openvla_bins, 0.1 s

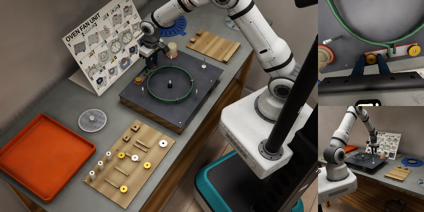R -32 -188 1521, 0 61 79, -64 60 -47, 31. Base. Camera 1170, 0 -61 -79

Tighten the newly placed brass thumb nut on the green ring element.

128 128 128 128 131 131 0 128 128 128
